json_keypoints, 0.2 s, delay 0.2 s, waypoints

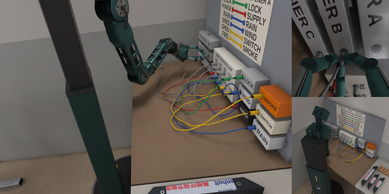R 583 165 127, 91 -33 -27, -6 -73 69, 12, tips 0 -14 154, 12 7 154, -13 8 154. Base. Camera -55 -872 605, 21 83 -52, 94 -31 -11
{"arm": {"points": [474.1, 204.5, 158.9, 583.8, 177.1, 115.6, 581.9, 153.6, 137.8], "thumb": [0.0, -14.0, 153.5], "index": [12.2, 7.0, 153.8], "middle": [-13.3, 7.7, 153.5]}, "base": [0.0, 0.0, 0.000]}

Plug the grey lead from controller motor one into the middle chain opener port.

{"arm": {"points": [476.0, 203.9, 158.9, 585.4, 172.0, 119.8, 584.2, 157.5, 133.6], "thumb": [0.0, 1.1, 144.4], "index": [-7.8, -4.3, 139.7], "middle": [7.9, -4.4, 139.3]}, "base": [0.3, 0.0, 0.000]}
